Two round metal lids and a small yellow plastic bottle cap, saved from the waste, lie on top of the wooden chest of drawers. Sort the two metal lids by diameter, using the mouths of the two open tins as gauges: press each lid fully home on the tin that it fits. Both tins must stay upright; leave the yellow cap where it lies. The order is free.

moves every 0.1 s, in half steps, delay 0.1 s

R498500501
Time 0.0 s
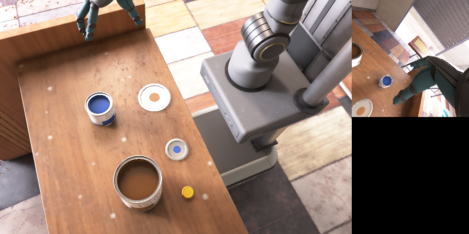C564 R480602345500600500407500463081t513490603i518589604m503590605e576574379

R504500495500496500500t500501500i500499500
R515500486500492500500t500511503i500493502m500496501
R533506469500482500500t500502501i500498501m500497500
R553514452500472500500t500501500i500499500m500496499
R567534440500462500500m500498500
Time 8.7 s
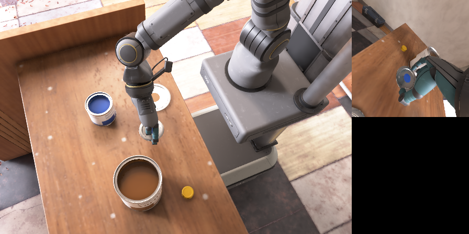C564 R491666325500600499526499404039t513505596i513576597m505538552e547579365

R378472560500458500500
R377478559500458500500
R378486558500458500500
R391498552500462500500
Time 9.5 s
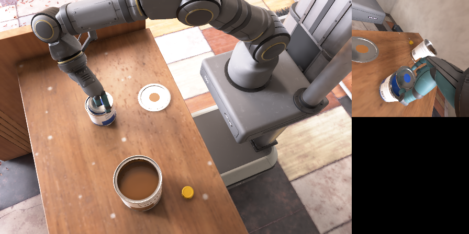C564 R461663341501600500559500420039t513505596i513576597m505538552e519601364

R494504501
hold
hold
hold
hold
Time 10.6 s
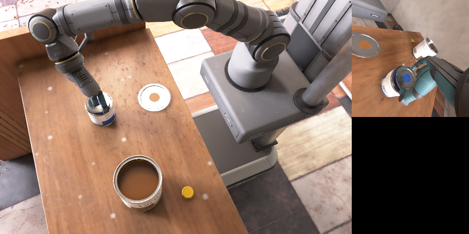C564 R460665341500600500560500420039t513505596i513576597m505538552e518602364

R500506500
R501504502
R500504500
Rt500510499i501488499
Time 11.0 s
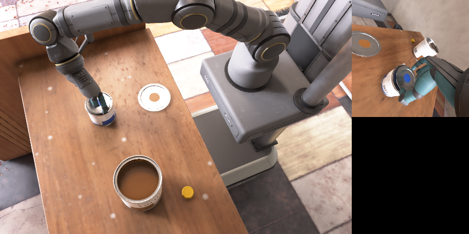C564 R460666341500600500560500420039t513505596i513576597m505538552e517602364

R500498500t500503500i500496500
R500494500t500499501i500501501
R500488500t500498502i500502502
R498484501t500498503i500503503
R499484503t500496505i500504505m500499504
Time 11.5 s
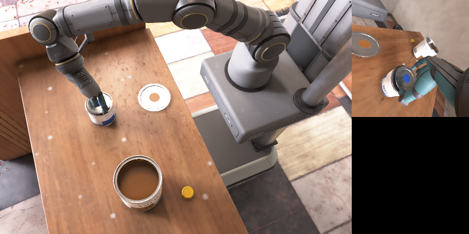C564 R460664341500600500560500420042t512503598i512578599m505538552e518602364

R501484502t500498503i500499501m500499510
R502488499t500504496i500490491m500499509
R503494498t500505493i500488490
R502500496t500504493i500496494
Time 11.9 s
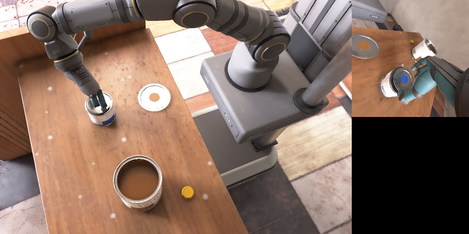C564 R460663341500600500560500420037t513504599i512572596m505536561e518601364

R502504499t500503495i500498497
R500506500t500503496
R500508500t500504497
Rt500504498i500498499
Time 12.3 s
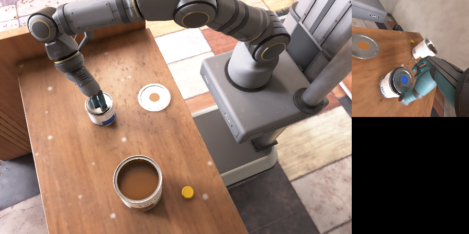C564 R460663340500600500560500420030t513510591i513568591m505537562e518601364

Rt500501499i500499500
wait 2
R501502502
R501506502
R500508500
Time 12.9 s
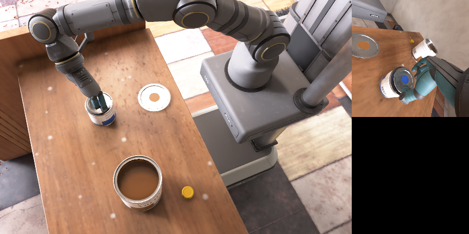C564 R460664340500600500560500420029t513511590i513567591m505537562e518601364

R500510500
R498512501
R498512501
R498512501
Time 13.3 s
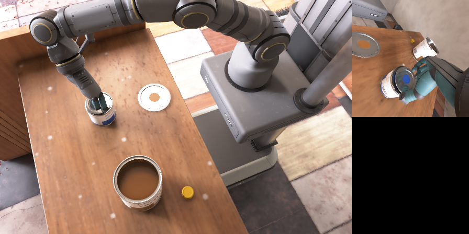C564 R460665340500600500560500420029t513511590i513567591m505537562e518602364

R500512500
R500512500
R501514502
R500518500i500501500e498508492
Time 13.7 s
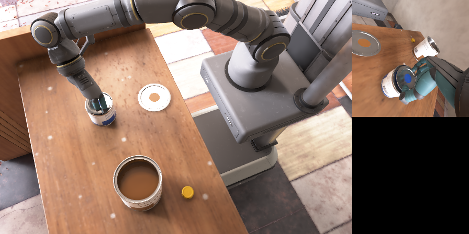C564 R460667340500600500560500420029t513511590i513567591m505537562e518602364

R500522500e497510490
R500526500t501500500
R500528500i500500502
R500532500
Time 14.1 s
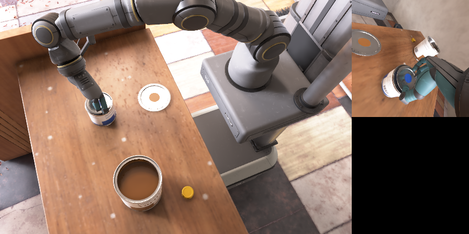C564 R460667341499600500560500420029t512511590i513568590m505537562e518602363

R497502499
Ri499500503
hold
R499502498i499501502
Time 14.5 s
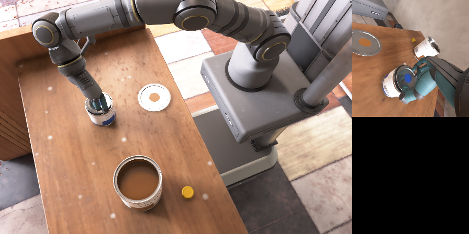C564 R460667341499600500560500420028t513511590i513567591m505537562e518603363

hold
hold
R500500500503496501500t499497501i499505502
R499496498507490500500t500495503i499508504
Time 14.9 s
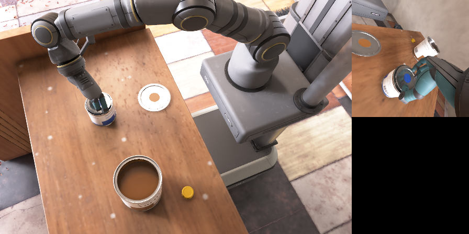C564 R460667341500600499560499420028t513511590i513567592m505537562e518603363

R501488497513480499500i499509505
R501482497518470499500t500499501i499508503
R504478500523464500500t500495506i500513506
R509476504525460499500t500492509i501513508
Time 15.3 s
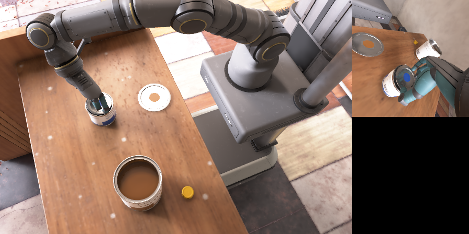C564 R460665340500600506568504427037t513507593i512575596m505537562e516605361

R515478510526458501500t500492509i501504507
R521482516525458499500
R523486519525458499500i500495501
R526488520525458499500
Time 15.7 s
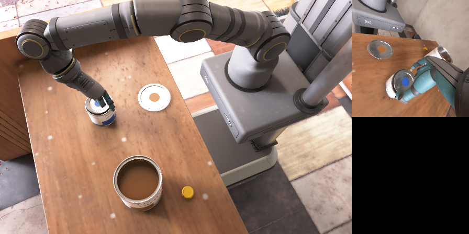C564 R462662342497598520583513446049t513498603i513583604m505537562e517606358

R526492520526458501500
R526494520526458501500
R526500520528458500500
R527502522528458500500
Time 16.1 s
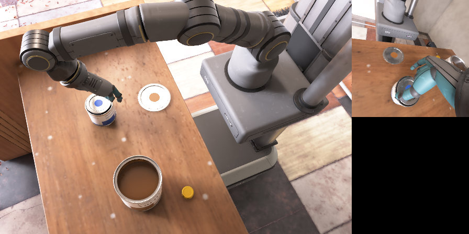C564 R466661345492595530592519465048t513498604i513581604m505537562e520604354

R527506522527458498500
R527506522525458499500
R527508522525458499500e541476471
R527508522526456501500
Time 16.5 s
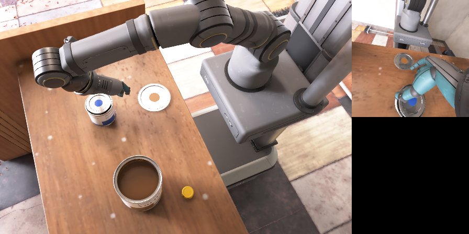C564 R470661349485590541597521490048t513498603i513581604m505537562e525601350

R528508520526458501500
R529506522526458501500
R528506523526458501500
R528508523527458498500
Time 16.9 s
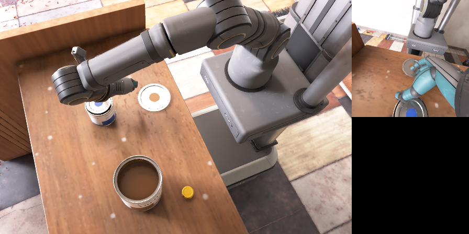C564 R474662353472583549596521519048t513498603i513581604m505537562e533595346

R526512520527458498500
R525516518527458498500
R522520517525458499500
R522524517526458501500
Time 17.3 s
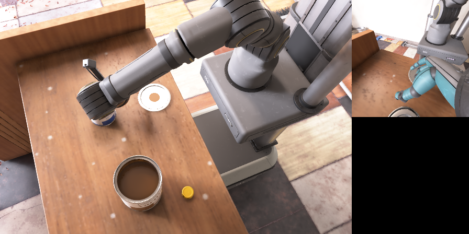C564 R478664356461575553589515543048t513498603i513581604m505537562e539592344

R520526518526458501500
R520526518526458501500
R519526517525458499500
R519526517525458499500
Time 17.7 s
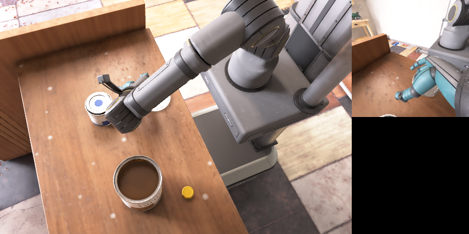C564 R481668358450569553578509562048t513498603i513581604m505537562e543591343

R519526517525458499500
R520528518525458499500
R519530517523460500500
R516532516521466500500
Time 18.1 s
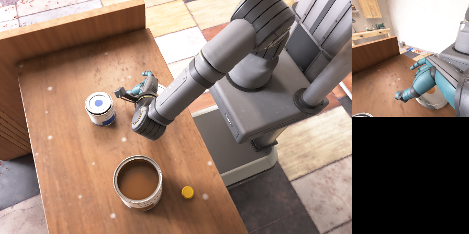C564 R484672361437561548559497581048t513498603i513581604m505537562e548590340

R512530512514476501500e514514476
R507526508509486499500
R502518503
hold
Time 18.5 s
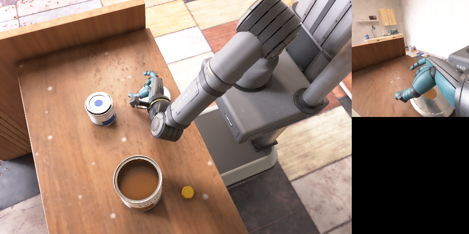C564 R486676362431557544548491587048t513498603i513581604m505537562e549592338

hold
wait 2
Rt499499500i500501500
Rt499498501i501503501m499501510
Rt500495500i503506500m499508527
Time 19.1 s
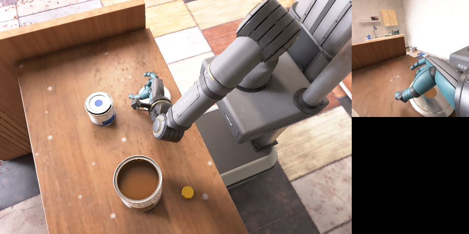C564 R486678362431557544548490587049t513498604i513581604m505536563e549593337

Rt500493500i504506500m498532539
Rt500494499i504505499m499550530
Rm499537515
Ri501501500m500522502
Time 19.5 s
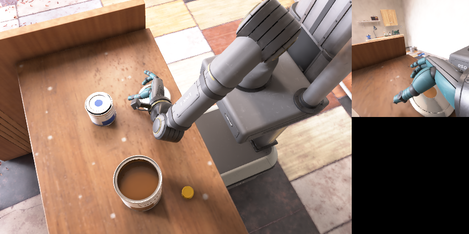C564 R486678362431557544548490587078t513490603i517589604m503574605e549593337

Rm500511500
hold
hold
Rt500503501i500499500m500500499
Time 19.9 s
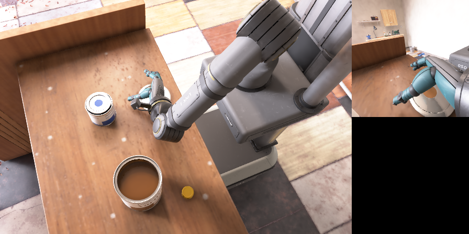C564 R486678362431557544548490587081t513490603i518589604m503590606e549593337

R499502503t500508501i500495501m500495499
R499506503i500494501m500495500
R499510503i500494501m500494501
R499512503t500504501m500498501
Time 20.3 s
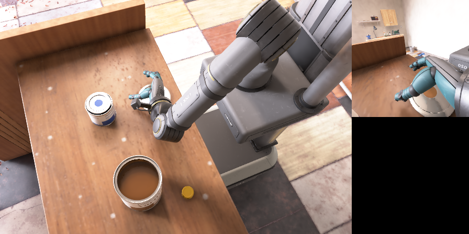C564 R486678363431557544548490587075t513497604i518584605m503585605e549593337

R498512501t500500501m500497500
R498512501
R498512501t500499500
R499512503m500499500
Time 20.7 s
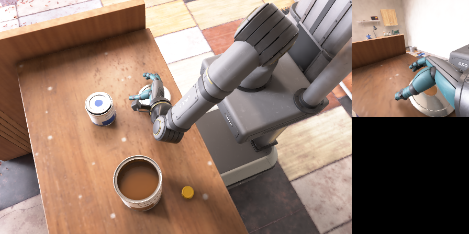C564 R486680363431557544548490587072t513497605i518581606m503582605e548594335

R499512503
R500512500
R500512500
R500514500
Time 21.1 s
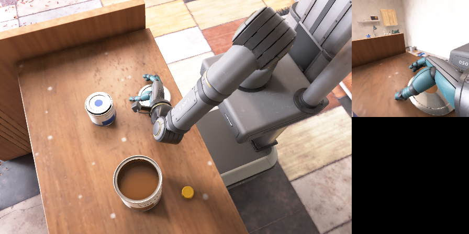C564 R486682363431557544548490587071t514498605i518581606m504581605e548595334

R498498501
Rt497502500i500499500m499499500
R497496502
hold
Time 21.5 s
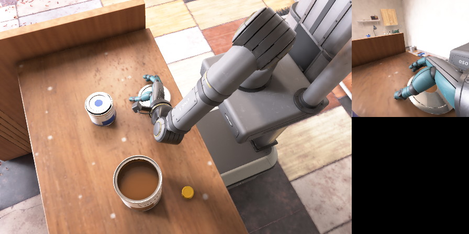C564 R486682363431557544548490587070t514498605i517580606m504581605e548595335

hold
Ri500499500
R500500500t499499500i500501500m500501500
R510500489
R524500474t498499499
R541500455t498499499
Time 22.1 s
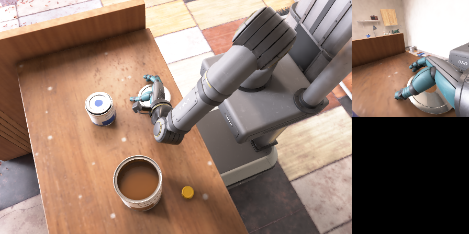C564 R487682362431557544548490587070t514498605i517581606m503581605e548595334

R553500444
R559500435
R563500433500500500500t498499500
R564500432
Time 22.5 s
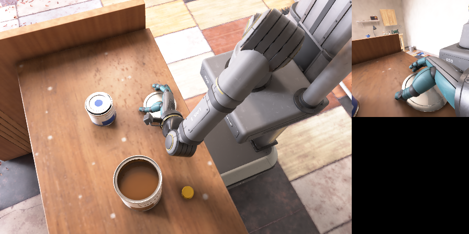C564 R496682351431557544548490587071t513498604i517581606m503581605e552595333

R564500432
R564500432t498500500
R563500430e530512480
R564500432
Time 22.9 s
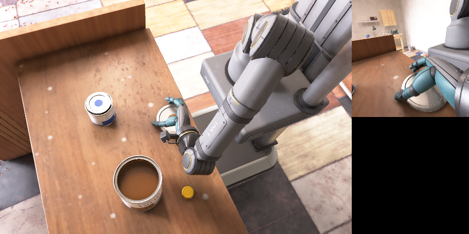C564 R505682342431557544548490587072t513497604i517581606m503581605e555596331

R563500430
R564502432
R563502433
R553500444t498500500
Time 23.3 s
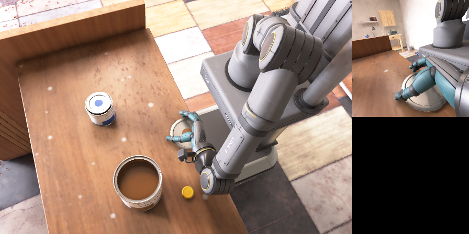C564 R515682330431557544548490587072t513497605i517581606m503581605e559598328

R541500455
R524500474
Rt497500500
hold
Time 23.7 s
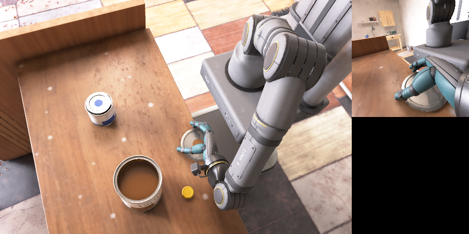C564 R521682323431557544548490587071t513498605i517581606m504581605e562600325

Rt497500499
Rt499502500i500499500m500499500
hold
R497496502498500501500
R495488503493500504500t499500500i500501500m500501500
R493474504487502510500t499498500i500503500m500502500
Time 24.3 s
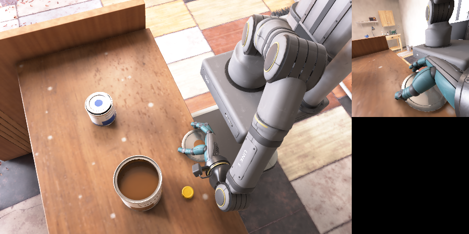C564 R522682323431557544548490587070t514498605i517580606m504581605e562600325

R492458507478504518500t500497500
R495446508469506523500
R500442507464508526500m500501500
R513450502463508528500t500506500i500495500m500494500
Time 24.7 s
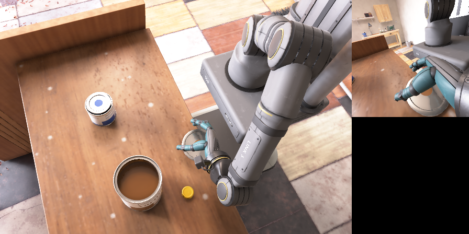C564 R521675323426555538550506587075t513496605i518583606m504583605e564592332

R529466494463508528500t500512500i500490500m500489500
R547482489462508529500t500511500i500490500m500488500
R560492483462508529500t500510500i500490500m500488500
R566498482462510529500t500511500i500490500m500488500e537482527
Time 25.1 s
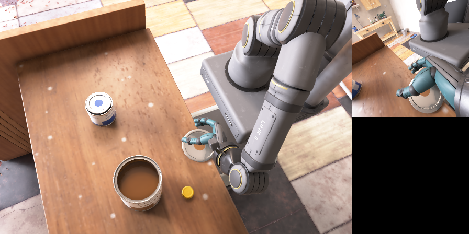C564 R525670322419550531550531581053t513507605i517573606m504572605e568586339

R569500480462510529500t500510500i500490500m500490500
R569502480461508528500t500508500i500495500m500495500
R571502479461508528500t500503500i500495500m500497500
R572502481461508528500t500501499i500496499
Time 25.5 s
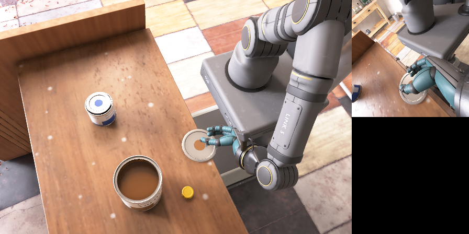C564 R535670319413542526547553571033t513517605i517563606m504561605e572585342

R571502479462508529500t500502499i500496499
R568504481462508529500t500501500i500499500
R562508482462508529500
R547514486461508528500
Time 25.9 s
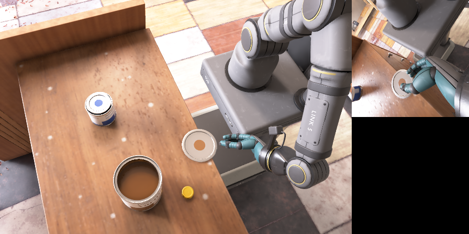C564 R547670314407531522538575554028t513519604i517559605m504560605e578584344

R527524491461508528500
R510534497461508528500
R496540500461508528500
R488544503462508529500
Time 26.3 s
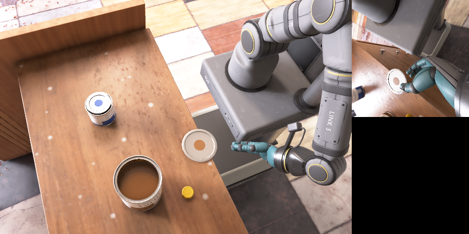C564 R552674313404520521526590535029t513519605i517560606m504560605e582585344

R486546504462508529500
R486546504462508529500
R486544504462506527500e541524483
R486538504468506524500
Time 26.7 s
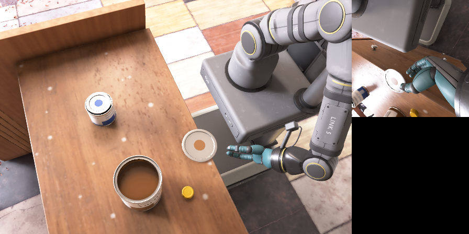C564 R550680313403507522511598515029t513519605i517560606m504560605e587588341

R488530503473504518500
R492520502481504511500
hold
hold
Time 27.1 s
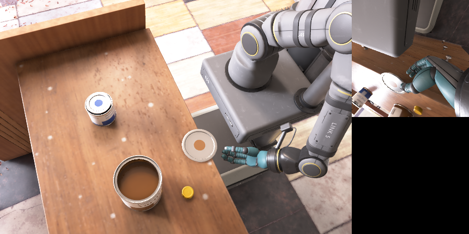C564 R548685313403501524501600502029t513519605i517560606m504560605e591591339

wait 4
R497498502
hold
hold
hold
R489498502
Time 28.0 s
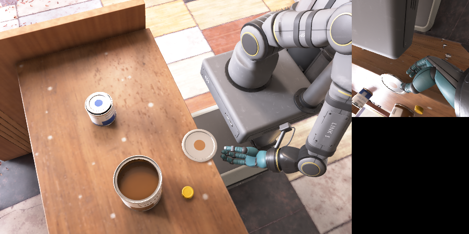C564 R548685314403501525500600500029t513519605i517560606m504560605e591591339

R481498504
R469498507501500502500
R463500508
R463500508
